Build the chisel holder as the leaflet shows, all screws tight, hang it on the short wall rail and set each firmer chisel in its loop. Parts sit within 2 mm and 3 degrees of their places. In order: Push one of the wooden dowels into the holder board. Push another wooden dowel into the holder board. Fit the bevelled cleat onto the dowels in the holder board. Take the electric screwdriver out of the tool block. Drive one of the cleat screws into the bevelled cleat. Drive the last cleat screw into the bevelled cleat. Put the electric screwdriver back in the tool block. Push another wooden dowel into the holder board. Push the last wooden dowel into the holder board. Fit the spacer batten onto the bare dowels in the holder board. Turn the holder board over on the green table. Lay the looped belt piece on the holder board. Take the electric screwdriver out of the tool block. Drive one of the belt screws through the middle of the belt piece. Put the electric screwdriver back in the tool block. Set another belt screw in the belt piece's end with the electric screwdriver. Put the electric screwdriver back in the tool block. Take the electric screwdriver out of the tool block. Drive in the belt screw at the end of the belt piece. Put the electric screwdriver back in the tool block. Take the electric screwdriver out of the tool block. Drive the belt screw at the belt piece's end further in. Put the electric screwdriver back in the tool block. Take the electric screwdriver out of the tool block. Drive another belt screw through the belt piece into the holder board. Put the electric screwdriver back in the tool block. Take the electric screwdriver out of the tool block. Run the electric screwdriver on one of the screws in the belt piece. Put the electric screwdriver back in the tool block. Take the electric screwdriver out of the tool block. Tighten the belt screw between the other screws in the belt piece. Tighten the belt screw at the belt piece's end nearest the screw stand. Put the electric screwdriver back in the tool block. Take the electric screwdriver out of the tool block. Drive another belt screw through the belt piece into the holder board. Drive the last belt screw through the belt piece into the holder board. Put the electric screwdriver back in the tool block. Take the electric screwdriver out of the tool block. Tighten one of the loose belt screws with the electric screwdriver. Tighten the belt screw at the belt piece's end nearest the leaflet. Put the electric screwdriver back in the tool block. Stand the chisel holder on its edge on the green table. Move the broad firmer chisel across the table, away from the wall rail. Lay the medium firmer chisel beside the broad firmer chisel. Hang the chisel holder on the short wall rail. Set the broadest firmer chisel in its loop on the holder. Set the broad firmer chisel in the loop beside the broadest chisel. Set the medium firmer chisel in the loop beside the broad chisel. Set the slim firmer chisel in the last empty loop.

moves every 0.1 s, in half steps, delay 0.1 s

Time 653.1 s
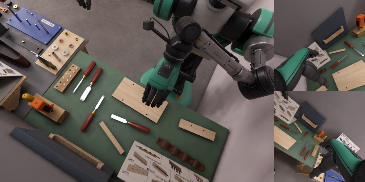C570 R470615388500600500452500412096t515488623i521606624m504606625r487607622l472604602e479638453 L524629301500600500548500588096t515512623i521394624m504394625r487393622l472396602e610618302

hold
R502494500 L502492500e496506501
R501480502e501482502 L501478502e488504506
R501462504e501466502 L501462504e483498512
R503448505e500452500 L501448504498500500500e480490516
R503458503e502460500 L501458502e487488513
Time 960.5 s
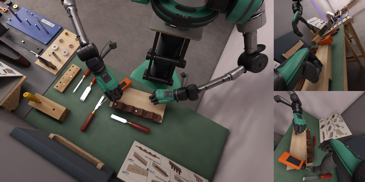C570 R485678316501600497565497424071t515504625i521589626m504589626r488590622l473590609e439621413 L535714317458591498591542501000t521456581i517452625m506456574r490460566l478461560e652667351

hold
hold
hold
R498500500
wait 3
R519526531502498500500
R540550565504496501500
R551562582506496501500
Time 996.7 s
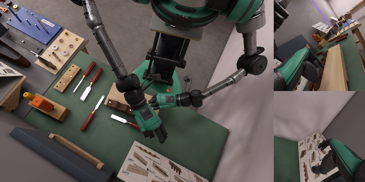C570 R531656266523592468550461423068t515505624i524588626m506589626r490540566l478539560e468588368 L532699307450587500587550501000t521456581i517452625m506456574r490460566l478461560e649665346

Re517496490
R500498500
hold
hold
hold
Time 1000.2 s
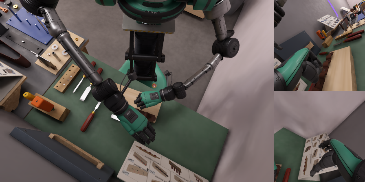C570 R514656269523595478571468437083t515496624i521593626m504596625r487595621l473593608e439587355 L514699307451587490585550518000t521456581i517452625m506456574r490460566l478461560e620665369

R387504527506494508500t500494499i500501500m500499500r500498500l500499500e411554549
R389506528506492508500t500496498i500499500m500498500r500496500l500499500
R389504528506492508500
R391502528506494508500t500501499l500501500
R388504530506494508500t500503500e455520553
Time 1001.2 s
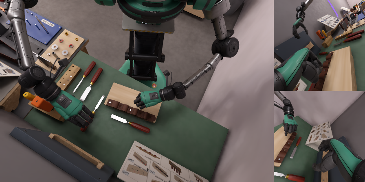C570 R455658285512599489581484443064t516509625i521588626m504589625r487592622l472594608e407604380 L513699307451587490585550518000t521456581i517452625m506456574r490460566l478461560e620665369

R391504528506492508500
R391502528506494508500
R391502528506494508500
R391504528506494508500
R391504528506492508500e500498502
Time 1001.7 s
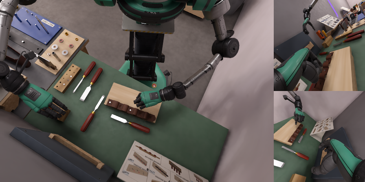C570 R426659293507600495585491447074t515502624i521591625m504592625r487592622l472594608e403607388 L513699307451587490585550518000t521456581i517452625m506456574r490460566l478461560e621665368

R395506527506494508500
R415514521504494507500
R437528514505496505500
R466522506
hold
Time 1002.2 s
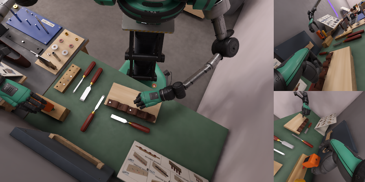C570 R404664299502600499587498451074t515502624i521591625m504592625r487592622l472594608e404609387 L513699307451587490585550518000t521456581i517452625m506456574r490460566l478461560e620665369

R500500500
hold
hold
hold
hold
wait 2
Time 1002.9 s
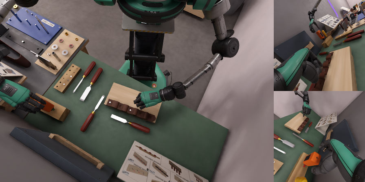C570 R404664299502600499587498451074t515502624i521591625m504592625r487592622l472594608e404609387 L513699307451587490585550518000t521456581i517452625m506456574r490460566l478461560e620665369

R502500499
hold
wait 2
R502532499
R502564499
R502574499
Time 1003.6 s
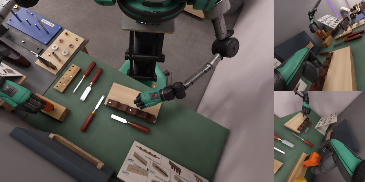C570 R404666298502600499587498451074t515502624i521591625m504592625r487592622l472594608e404609386 L513699307451587490585550518000t521456581i517452625m506456574r490460566l478461560e620665369

R502562499
R502556500500500498500
R500554502
R500544502
R500532500
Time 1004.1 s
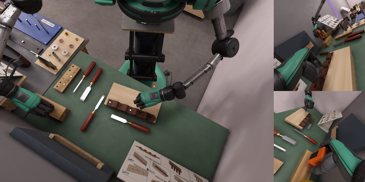C570 R405683298503600500587498451074t515502624i521591625m504592625r487592622l472594608e405615383 L513699307451587490585550518000t521456581i517452625m506456574r490460566l478461560e620665369

R500516500
hold
hold
hold
Ri500496500m500497500r500498500l500498501
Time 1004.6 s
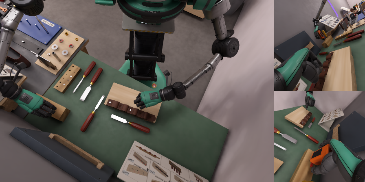C570 R405687298503600500587498451074t515502624i521591625m504592625r487592622l472594608e405616382 L513699307451587490585550518000t521456581i517452625m506456574r490460566l478461560e620665369

Ri500494500m500495500r500495500l500496501
Ri500493500m500495500l500496501
Ri500494500m500495500r500495500l500495501
Ri500494500m500495500r500495500l500494500
Ri500494500m500495500r500495500l500494500
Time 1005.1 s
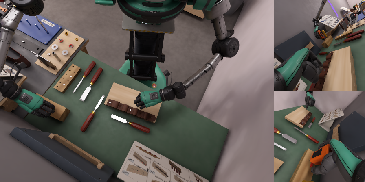C570 R405687298503600500587498451067t515502624i521583625m504585625r487586622l472587609e405616382 L513699307451587490585550518000t521456581i517452625m506456574r490460566l478461560e620665369

Ri500495500m500495500r500495500l500496500
Ri500495500m500495500r500495500l500495500
Ri500495500m500495500r500495500l500495500
Rm500495500r500495500l500495500
Ri500496500m500495500r500495500l500495500
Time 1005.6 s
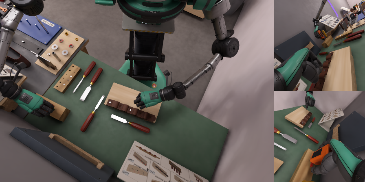C570 R405687298503600500587498451058t515502624i521574625m504577625r488577622l472578609e405616382 L513699307451587490585550518000t521456581i517452625m506456574r490460566l478461560e620665369

Ri500496500m500495500r500495500l500495500
Ri500501500m500495500r500495500l500495500
Rt500509500i500497499m500498499r500495500
Rt501527498i500488497m500495498
Rt503541493i500480495m500490496r500494498
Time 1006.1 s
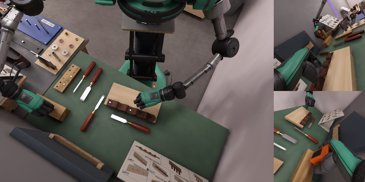C570 R405687298503600500587497451050t515508624i521573625m504573625r487570622l472571609e405616382 L513699307451587490585550518000t521456581i517452625m506456574r490460566l478461560e620665369

Rt503536491i500477493m500487495r501491497
R498496501t503535488i499472492m500482495r501492498l500498500
R498474501i499470491m500480495l500493500
R500446502l500492500
R500428500r500493498
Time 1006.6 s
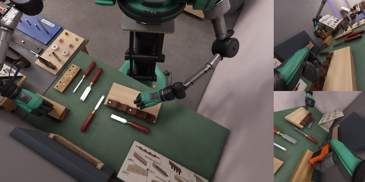C570 R404685298503600500587497451036t516519624i522569626m504569626r488567621l472566609e405616383 L513699307451587490585550518000t521456581i517452625m506456574r490460566l478461560e620665369

R502424500
R502426500
R502430500
R502456500t501537488m501483493r501494498
hold
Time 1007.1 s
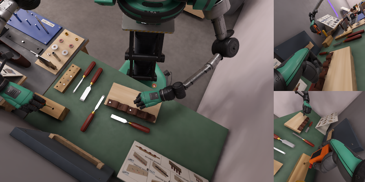C570 R405667298503600499587497451036t516517624i522568626m504568626r487565621l472563609e404612386 L513699307451587490585550518000t521456581i517452625m506456574r490460566l478461560e620665369

hold
hold
R500496500
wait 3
R543500508500504500500 L535500500500510500500
R587504516498508500500 L567500501500522500500
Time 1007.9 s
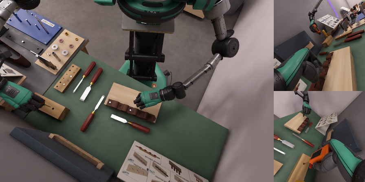C570 R405666298503600500587498451036t516517624i522568626m504568626r487565621l472563609e404611386 L513699307451587490585550518000t521456581i517452625m506456574r490460566l478461560e620665369

R610502521498508500500 L586496501498526500500
R610500521498508500500 L582496500498524500500
R609502519498508500500 L553498500500516500500
R607504518499510498500t500538487i497473489m501483492r501495499
R605504518499510498500 L502500499
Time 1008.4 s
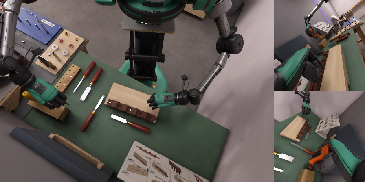C570 R430668302502600499584497445036t516517624i523568626m504568626r487565621l472563609e400613396 L530699307450587498587550502000t521456581i517452625m506456574r490460566l478461560e625663371

R605502518499508498500
R607502518497508497500e501492494 Le500500500
R607502518497508497500
R607500518499508498500
R605504518499508498500
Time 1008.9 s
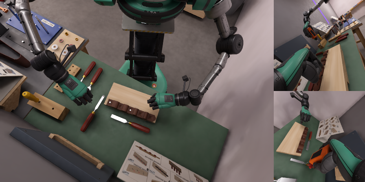C570 R458669306504600496579495439035t516517624i517568625m504567626r487565621l472563609e400612396 L531699307450587499587550502000t521456581i517452625m506456574r490460566l478461560e625663371

R585512514499508498500
R559520510
R531514507t499538488r501494499
R509504504500502500500
R500498502
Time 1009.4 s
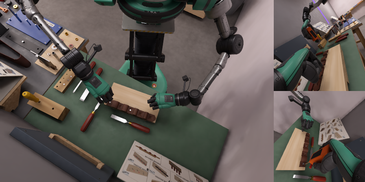C570 R477673309504600496576494435035t516517624i517567625m504567626r487564621l472563609e402611389 L531699307450587499587550502000t521456581i517452625m506456574r490460566l478461560e625663371

hold
R500498500t498538488r502493498
hold
hold
hold
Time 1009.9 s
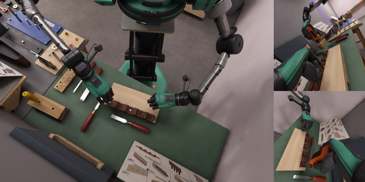C570 R477673309504600496575494434035t515517624i517567625m504567626r487564622l472563609e402611389 L531699307450587499587550502000t521456581i517452625m506456574r490460566l478461560e625663371

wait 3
L501498502
hold
Rt497538488r501493498
hold
hold
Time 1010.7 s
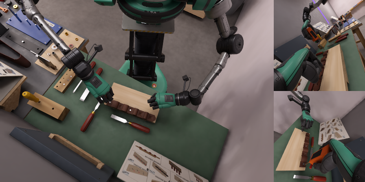C570 R477673309504600496575494434036t515517624i517567625m504567626r487564622l472563609e402611389 L531699307450587499587550502000t521456581i517452625m506456574r490460566l478461560e625663371

R504506501e503496497
R506516501e504496493
R506512501e503498495
Re500502498
hold
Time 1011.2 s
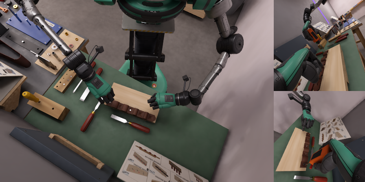C570 R478676309504600496575494434036t514517624i517567625m504567626r487564622l472563609e403611388 L531699307450587499587550502000t521456581i517452625m506456574r490460566l478461560e625662371

R500496502
hold
hold
Ri503472489
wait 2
R501498502
R503498505
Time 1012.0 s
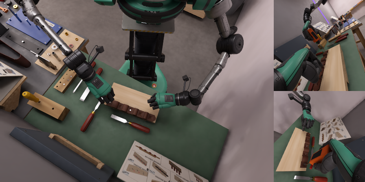C570 R478676310504600496575494434036t513516624i516567625m504567625r486564622l472563609e403611388 L531699307450587499587550502000t521456581i517452625m506456574r490460566l478461560e625663371

hold
hold
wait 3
R504498501
R506498501
hold
